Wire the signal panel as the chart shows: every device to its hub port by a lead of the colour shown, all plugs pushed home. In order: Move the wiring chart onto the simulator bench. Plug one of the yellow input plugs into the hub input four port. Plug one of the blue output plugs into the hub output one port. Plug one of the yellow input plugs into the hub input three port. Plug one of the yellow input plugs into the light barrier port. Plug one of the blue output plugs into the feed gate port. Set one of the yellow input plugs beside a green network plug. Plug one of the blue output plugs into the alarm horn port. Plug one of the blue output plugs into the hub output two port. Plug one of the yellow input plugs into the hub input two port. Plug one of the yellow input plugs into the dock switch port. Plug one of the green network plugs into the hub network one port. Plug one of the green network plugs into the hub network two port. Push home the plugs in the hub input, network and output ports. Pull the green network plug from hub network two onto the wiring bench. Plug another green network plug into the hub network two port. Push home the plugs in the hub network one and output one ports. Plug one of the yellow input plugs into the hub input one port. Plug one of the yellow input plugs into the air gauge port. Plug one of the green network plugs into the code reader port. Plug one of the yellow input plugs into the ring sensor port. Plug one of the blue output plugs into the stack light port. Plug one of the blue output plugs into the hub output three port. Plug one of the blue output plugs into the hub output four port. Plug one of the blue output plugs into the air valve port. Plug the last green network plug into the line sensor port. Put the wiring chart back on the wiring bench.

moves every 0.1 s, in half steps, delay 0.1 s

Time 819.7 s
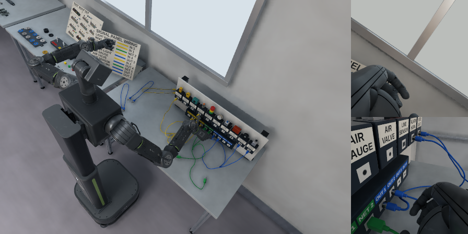C552 R592825463536581547575505434014t514521590i514558591m506537562r492533555l482533550e516790396 L426749582596526487487500401014t514479590i514442591m505463562r491467556l482467550e326747514

hold
hold
R492504518509500510500t500503500i500498500
R484510539517500519500t500502500i500499500
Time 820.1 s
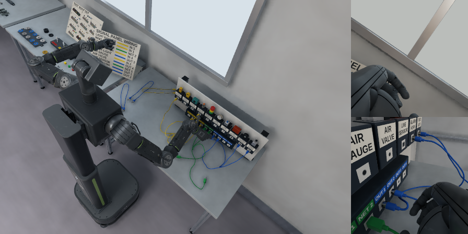C552 R592825463536581547575505434014t514521590i514558591m506537562r492533555l482533550e515790396 L426750582596526487487500401014t514479590i514442591m505463562r491467556l482467550e326747514

R479516557524500527500t500505499i500496499m500500498r500501499l500500499
R480520561524500527500t500501500i500499500m499500500r500501500l501500500
R488520552517500519500t500502499i500497499m500500499l500500499
R495516537t500499501i500499501m500500501r500500501l500500501
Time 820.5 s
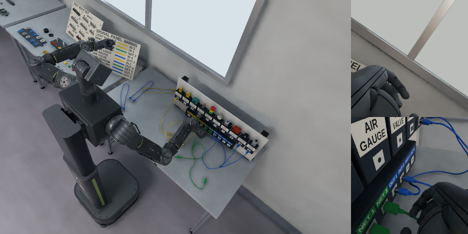C552 R589827472526579556573521435009t514525590i514556591m505537562r492534555l482533550e515791401 L426750582596526487487500401014t514479590i514442591m505463562r491467556l482467550e326747514

R501512518t500500499i500498500l500499500
Rt501505498i501494498m500500499r500500498l500500499
R501502501t500501500i500498500m500500501r500499500l501500500
Rt500499501i500501501m500500501
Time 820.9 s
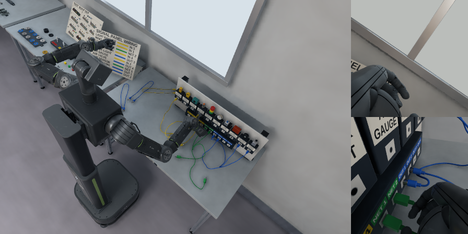C552 R589829475524578558573525436004t515527589i515552590m505537561r492534555l482533549e515791405 L426750582596526487487500401014t514479590i514442591m505463562r491467556l482467550e326747514

Rm500500501r500500501l500500501
hold
R499500499
R499508501
R498518504
